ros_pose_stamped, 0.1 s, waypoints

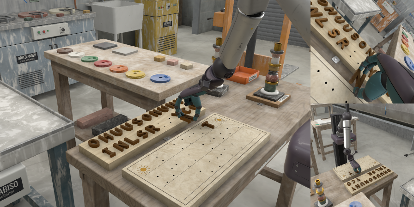R 603 -75 72, 0 0 -100, 95 31 0, 42, tips 15 17 124, 24 76 125, 6 72 125, -10 42 57, -22 41 52. Base. Camera -52 713 601, 66 -62 -43, -68 -73 1
pose: {position: {x: 0.6025, y: -0.0746, z: 0.0724}, orientation: {x: -0.587, y: -0.810, z: 0.000, w: 0.000}}
gripper: {position: 0.0416}
thumb: {thumb_x: 0.0150, thumb_y: 0.0173, thumb_z: 0.1243}
index: {index_x: 0.0242, index_y: 0.0755, index_z: 0.1251}
middle: {middle_x: 0.0060, middle_y: 0.0723, middle_z: 0.1253}
ring: {ring_x: -0.0095, ring_y: 0.0415, ring_z: 0.0573}
little: {little_x: -0.0215, little_y: 0.0409, little_z: 0.0521}
base: {forward: 0.0000, left: 0.0000, turn_left: 0.000}

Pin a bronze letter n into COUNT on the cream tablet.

pose: {position: {x: 0.5476, y: -0.0842, z: 0.0676}, orientation: {x: -0.589, y: -0.808, z: 0.000, w: -0.001}}
gripper: {position: 0.0274}
thumb: {thumb_x: 0.0161, thumb_y: 0.0287, thumb_z: 0.1226}
index: {index_x: 0.0235, index_y: 0.0699, index_z: 0.1243}
middle: {middle_x: 0.0064, middle_y: 0.0669, middle_z: 0.1232}
ring: {ring_x: -0.0096, ring_y: 0.0412, ring_z: 0.0576}
little: {little_x: -0.0214, little_y: 0.0414, little_z: 0.0516}
base: {forward: -0.0004, left: 0.0004, turn_left: 0.000}
